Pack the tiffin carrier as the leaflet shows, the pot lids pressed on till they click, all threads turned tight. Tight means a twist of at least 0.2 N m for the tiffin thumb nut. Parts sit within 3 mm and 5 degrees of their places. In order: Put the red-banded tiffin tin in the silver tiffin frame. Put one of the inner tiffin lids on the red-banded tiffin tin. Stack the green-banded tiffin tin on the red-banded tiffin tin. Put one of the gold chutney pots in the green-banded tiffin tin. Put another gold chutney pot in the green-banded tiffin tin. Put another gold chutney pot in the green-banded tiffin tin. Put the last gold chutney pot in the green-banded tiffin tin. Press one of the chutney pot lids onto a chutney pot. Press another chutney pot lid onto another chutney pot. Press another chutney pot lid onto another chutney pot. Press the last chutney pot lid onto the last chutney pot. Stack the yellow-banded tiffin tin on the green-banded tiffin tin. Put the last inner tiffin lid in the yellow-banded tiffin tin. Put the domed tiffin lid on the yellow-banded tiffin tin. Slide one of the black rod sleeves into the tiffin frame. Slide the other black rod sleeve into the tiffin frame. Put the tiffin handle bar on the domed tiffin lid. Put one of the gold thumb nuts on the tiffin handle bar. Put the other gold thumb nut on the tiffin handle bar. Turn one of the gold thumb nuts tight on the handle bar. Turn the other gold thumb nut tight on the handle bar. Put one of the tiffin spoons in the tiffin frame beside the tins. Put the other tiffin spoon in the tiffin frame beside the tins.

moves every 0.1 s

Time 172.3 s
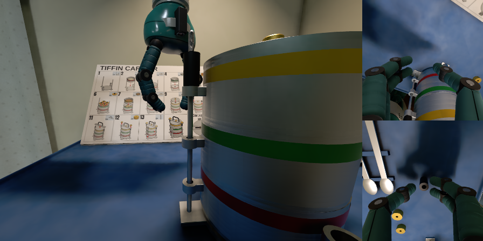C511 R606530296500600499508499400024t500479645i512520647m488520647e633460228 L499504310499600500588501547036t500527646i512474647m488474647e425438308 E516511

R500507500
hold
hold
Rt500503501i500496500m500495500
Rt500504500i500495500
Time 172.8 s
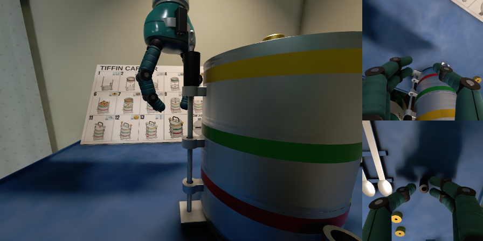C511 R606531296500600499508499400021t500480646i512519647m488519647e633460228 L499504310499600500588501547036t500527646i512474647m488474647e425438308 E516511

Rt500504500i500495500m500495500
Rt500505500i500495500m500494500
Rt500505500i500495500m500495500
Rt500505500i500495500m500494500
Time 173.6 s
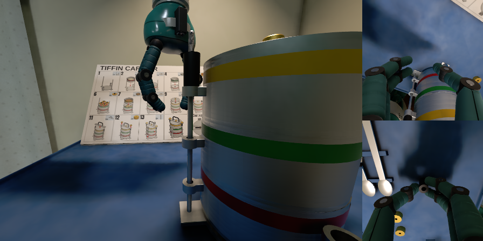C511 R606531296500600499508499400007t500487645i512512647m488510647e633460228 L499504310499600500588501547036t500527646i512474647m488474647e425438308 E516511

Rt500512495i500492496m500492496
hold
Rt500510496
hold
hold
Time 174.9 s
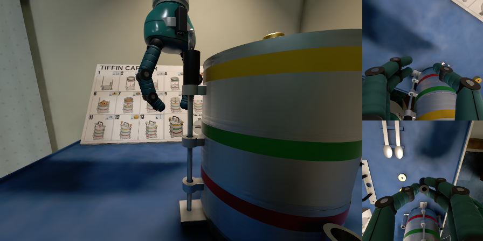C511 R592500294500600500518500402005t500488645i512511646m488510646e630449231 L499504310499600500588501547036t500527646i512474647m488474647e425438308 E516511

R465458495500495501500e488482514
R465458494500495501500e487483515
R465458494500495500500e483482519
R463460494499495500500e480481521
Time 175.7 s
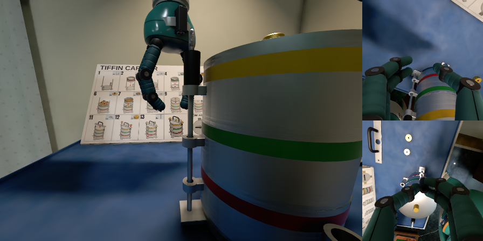C511 R556470289500600500532500405005t500488645i512511646m488510646e614434247 L499504310499600500588501547036t500527646i512474647m488474647e425438308 E516511

R472513495500496501500
R484518498500497501500
R494514499
R498505499500499500500
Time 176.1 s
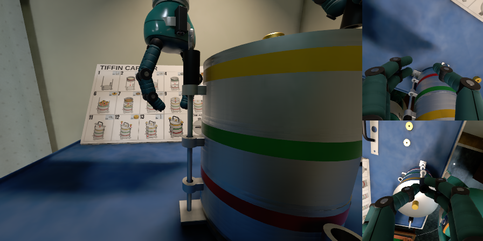C511 R549476288499600500536500407005t500488645i512511646m488510646e611435251 L499504310499600500588501547036t500527646i512474647m488474647e425438308 E516511

R500500500
hold
hold
hold
R500501501
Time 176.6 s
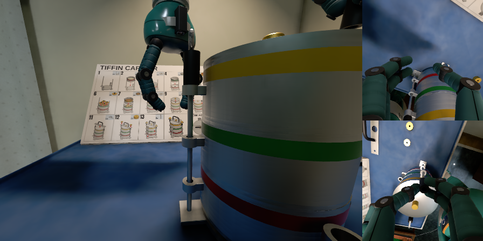C511 R549476288499600500536500407005t500488645i512511646m488510646e611435251 L499504310499600500588501547036t500527646i512474647m488474647e425438308 E516511

R500502501499500500500
R500503501498500500500
R500503501498500501500
R500503501
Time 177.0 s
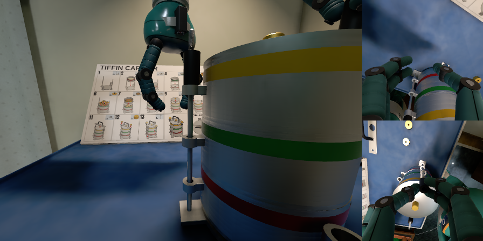C511 R549477289499600497536498407005t500488645i512511646m488510646e611436252 L499504310499600500588501547036t500527646i512474647m488474647e425438308 E516511

R500503501499500500500
R500504500
R500504500
R500504500
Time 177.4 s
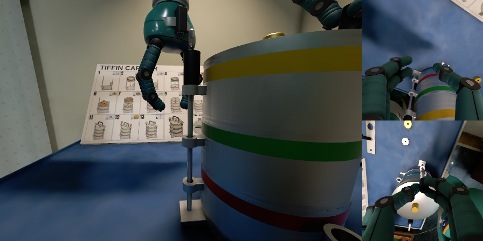C511 R549479289499600497536497407005t500488645i512511646m488510646e611437252 L499504310499600500588501547036t500527646i512474647m488474647e425438308 E516511

R500504500
R500503500
hold
hold
R500511500
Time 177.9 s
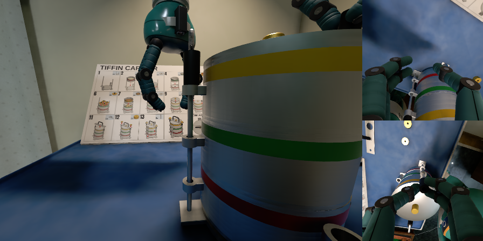C511 R549480289499600497536497407005t500488645i512511646m488510646e611438252 L499504310499600500588501547036t500527646i512474647m488474647e425438308 E516511

R500522500
R500525500
R500520500501500500500
R500514499
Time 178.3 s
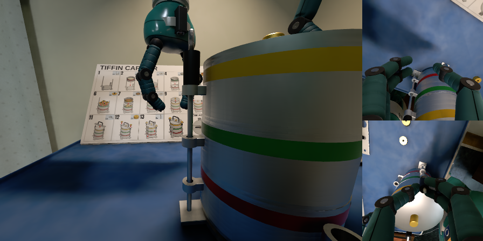C511 R549489289499600497536498407005t500488645i512511646m488510646e613442253 L499504310499600500588501547036t500527646i512474647m488474647e425438308 E516511

R500508499
R500504500
hold
hold
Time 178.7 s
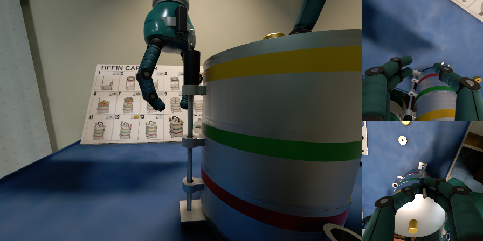C511 R549491289499600497536498407005t500488645i512511646m488510646e613443253 L499504310499600500588501547036t500527646i512474647m488474647e425438308 E516511

hold
Rt500505498i500497499m500496498
R500499500t500499500i500499500m500499500
Rt500498500i500501500m500501500
R500499500t500497500i500503500m500503500
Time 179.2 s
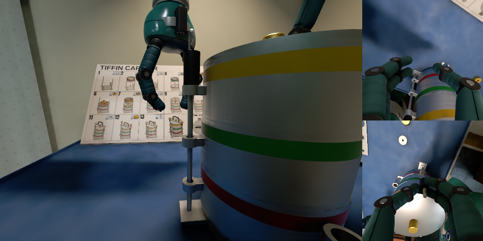C511 R549491289499600497536498407008t500486645i512512646m488511647e613443253 L499504310499600500588501547036t500527646i512474647m488474647e425438308 E516511

R500498500t500497500i500504500m500504500
R500495500t500495500i500507500m500508500
R500485500i500505500e497491498
R500474500e495484496
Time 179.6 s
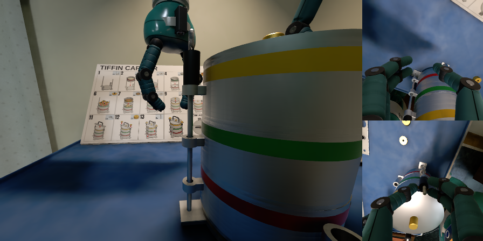C511 R549488289499600497536498407019t500482645i512518646m488517647e613441253 L499504310499600500588501547036t500527646i512474647m488474647e425438308 E516511

R501470503500501500500t500498500m500502500e494486498
R502472507500502500500t500497500i500502500m500502500e493490501
R505480519500504500500e492495505
R508487530500505499500e491498508
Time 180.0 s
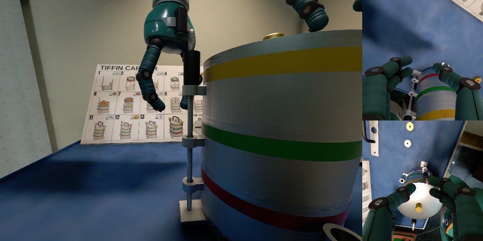C511 R550477291499600498534498406023t500479645i512519646m488520647e610436253 L499504310499600500588501547036t500527646i512474647m488474647e425438308 E516511

R511499540500506499500e489502512
R513510545501506500500
R513522545501506500500
R512528543501506500500
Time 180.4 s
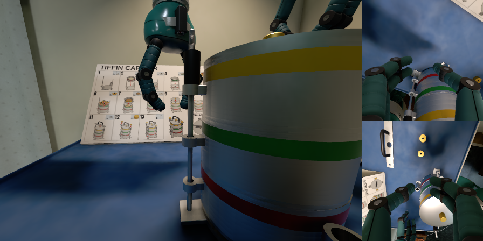C511 R556480310499600498525498403025t500478645i512520646m488520647e606439259 L499504310499600500588501547036t500527646i512474647m488474647e425438308 E516511

R511532541501506499500
R511532540501506499500
R511533540501506500500
R511533540501506500500
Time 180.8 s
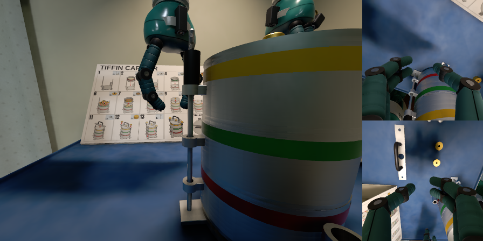C511 R561493327499600498516498401025t500478645i512520646m488520647e600447266 L499504310499600500588501547036t500527646i512474647m488474647e425438308 E516511

R511533539502506500500
R511532537502506500500
R509527532501505499500
R506520524501503499500
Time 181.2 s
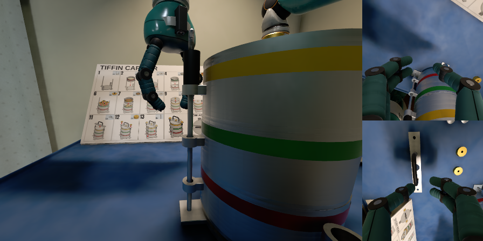C511 R566506343500600498508499400025t500478645i512520646m488520647e591455274 L499504310499600500588501547036t500527646i512474647m488474647e425438308 E516511

R503511513
R502505504501501500500
hold
hold
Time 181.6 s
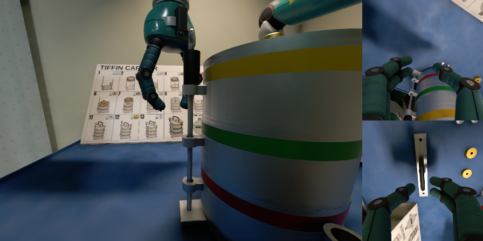C511 R567509346500600499506499400025t500478645i512520646m488520647e589457275 L499504310499600500588501547036t500527646i512474647m488474647e425438308 E516511

R499511501
R500523501
R500526501
R500521500
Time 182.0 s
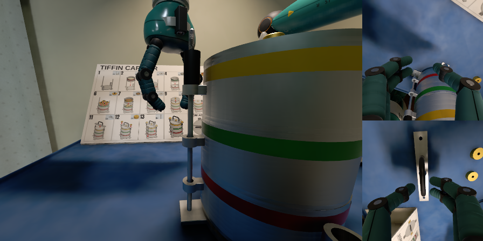C511 R567516346500600499506499400025t500478645i512520646m488520647e590460276 L499504310499600500588501547036t500527646i512474647m488474647e425438308 E516511

R499515500
R500511500
R500506500
hold
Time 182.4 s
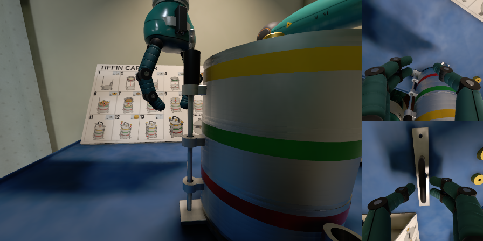C511 R567522346500600499506499400025t500478645i512520646m488520647e590463276 L499504310499600500588501547036t500527646i512474647m488474647e425438308 E516511

hold
Rt500503500i500496500m500495500
Rt500504500
Rt500504500i500496500m500495500
Rt500504500i500495500m500495500
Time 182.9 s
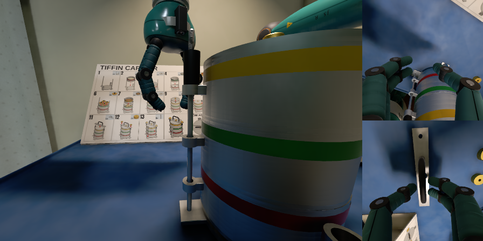C511 R567522346500600500506500400019t500481645i512517646m488517647e590463276 L499504310499600500588501547036t500527646i512474647m488474647e425438308 E516511

Rt500504500m500495500
Rt500504500i500496500m500495500
Rt500504500i500495500m500494499
Rt500504500m500500499
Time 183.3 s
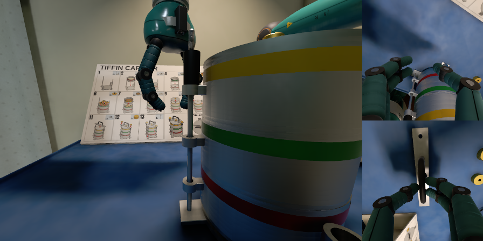C511 R567522346500600500506500400010t500485645i512513647m488512647e590463276 L499504310499600500588501547036t500527646i512474647m488474647e425438308 E516511

Rt500499500i500495500
Rt500509496i500494497m500492497
Rt500519491i500486493m500483493
Rt500527485i500480489m500478490
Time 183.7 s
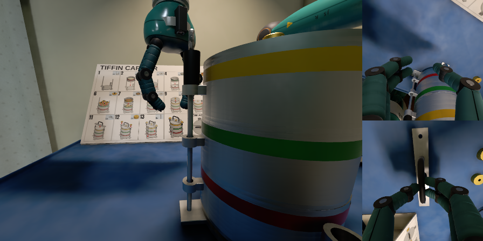C511 R567522346500600500506500400007t500487645i512511646m488510646e590463276 L499504310499600500588501547036t500527646i512474647m488474647e425438308 E516511

hold
hold
R500485500
R499470498
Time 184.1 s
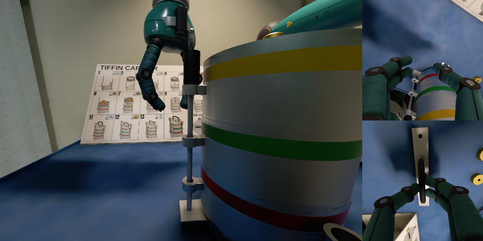C511 R567520346500600499506499400006t500488645i512510646m488510646e590462276 L499504310499600500588501547036t500527646i512474647m488474647e425438308 E516511

R494458490501500500500
R488455481
R484455474
R481459469
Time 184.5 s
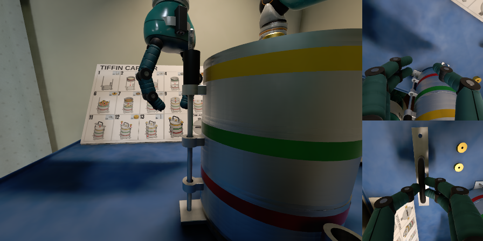C511 R564504341500600501506501400005t500488644i512510646m488510646e593452272 L499504310499600500588501547036t500527646i512474647m488474647e425438308 E516511

R480462466e509475488
R479463464e507475488
R479463464
R479463465
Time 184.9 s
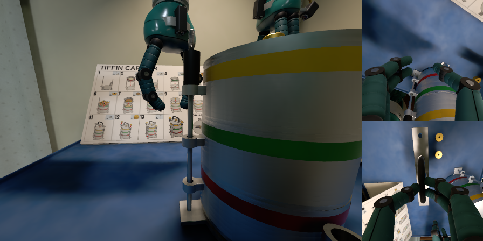C511 R553485325500600501506501400005t500488644i512510646m488510646e597442266 L499504310499600500588501547036t500527646i512474647m488474647e425438308 E516511

R479462466
R479462466e496474489
R479464465e494469486
R477467463e493471486
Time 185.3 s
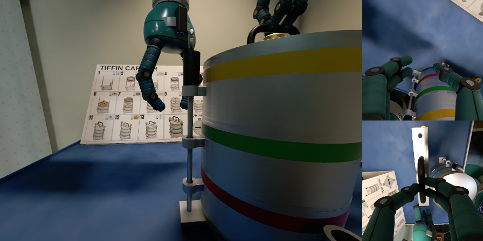C511 R545471312500600501506501400005t500488644i512510646m488510646e596431261 L499504310499600500588501547036t500527646i512474647m488474647e425438308 E516511

R474474460
R473481458
R475492461499499500500
R478503466
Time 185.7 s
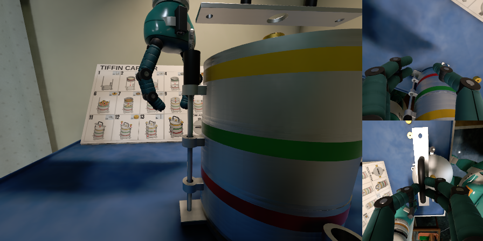C511 R532461293500600500507500400005t500488644i512510646m488510646e594423257 L499504310499600500588501547036t500527646i512474647m488474647e425438308 E516511

R484514477
R491519487
R497513495
hold
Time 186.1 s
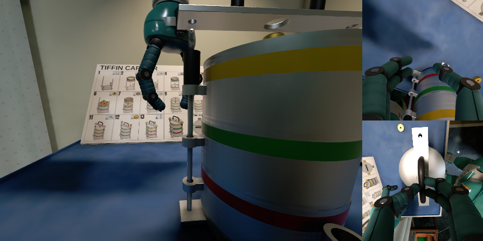C511 R528467286500600500507500400005t500488644i512510646m488510646e594424257 L499504310499600500588501547036t500527646i512474647m488474647e425438308 E516511

hold
R500500500
hold
R500501501500501501500
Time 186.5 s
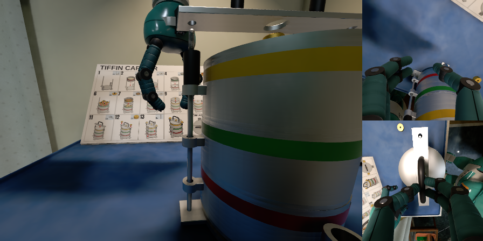C511 R528467286499600500507500400005t500488644i512510646m488510646e594424257 L499504310499600500588501547036t500527646i512474647m488474647e425438308 E516511

R501502502499501502500
R501503501t500524487m500479490
R500504500
R499504500
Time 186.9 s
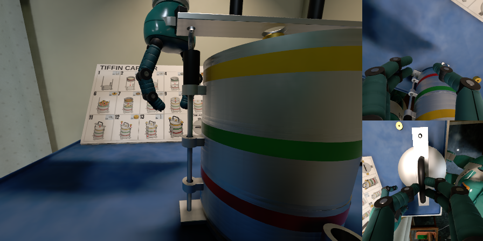C511 R528469287498600499506499400005t500488645i512510646m488510646e595425258 L499504310499600500588501547036t500527646i512474647m488474647e425438308 E516511

R500504500
R500505500
R500505500
R500504500
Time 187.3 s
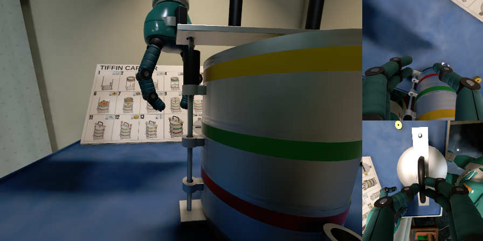C511 R528471287498600499506499400005t500488645i512510646m488510646e596426258 L499504310499600500588501547036t500527646i512474647m488474647e425438308 E516511

R500504500
R500505500
R500505500
R500504500
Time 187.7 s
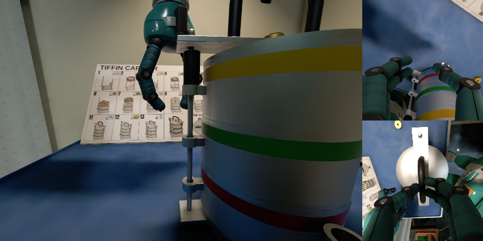C511 R528473287498600499506499400005t500488645i512510646m488510646e596427258 L499504310499600500588501547036t500527646i512474647m488474647e425438308 E516511

R500504500
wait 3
Rt500513495i500490496m500489496
Rt500501500i500499500m500499500
R500499500t500499500i500501500m500501500
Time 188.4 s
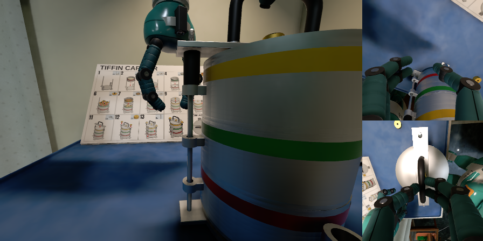C511 R528474287498600499506499400006t500487645i512511646m488510646e596427259 L499504310499600500588501547036t500527646i512474647m488474647e425438308 E516511

Rt500498500i500503500m500503500
R500498500t500497499i500503499m500503499
R500495500t500494500i500507500m500507500
R501486500500502500500m500507500e498491495
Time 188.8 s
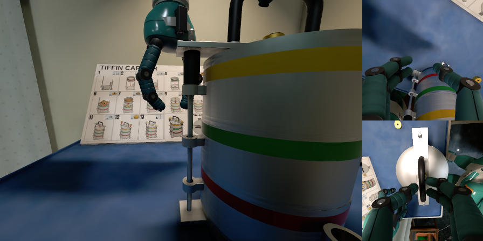C511 R528472287498600499506499400014t500483645i512515646m488514646e596427258 L499504310499600500588501547036t500527646i512474647m488474647e425438308 E516511

R503478500500505500500 L503501500
R512476498500510500500 L516504504
R523480496500514499500t500496500i500504500m500504500 L531507509
R534488495500517499500t500493500i500507500m500506500 L542509512500501500500
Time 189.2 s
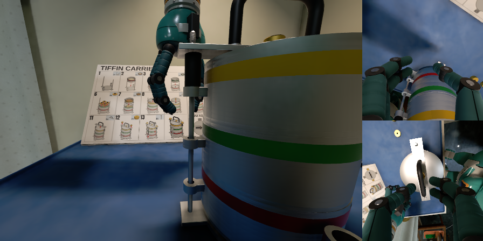C511 R533464286498600499492499400024t500479645i512520647m488520646e598423253 L506506312499600500588501547036t500527646i512474647m488474647e432439310 E516511

R539499494500518500500 L547510513
R539512494500518500500m500504500 L548510514500501499500e547507505
R537521495500518499500 L548509513
R535528495499518499500 L549510509501501499500
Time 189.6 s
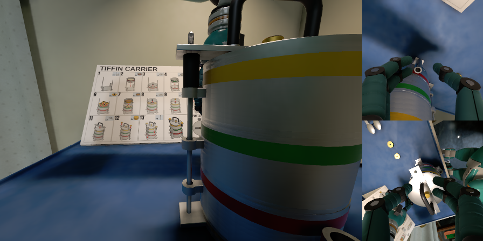C511 R549468283498600500466499406036t500473645i512526647m488526646e610426243 L526510318499600499589501546036t500527646i512474647m488474647e452443312 E516511

R532533495499519500500 L549512504
R530534495500519500500 L549511498500501499500
R527534495500518500500 L548511492500501499500
R526534495500518499500 L547511488
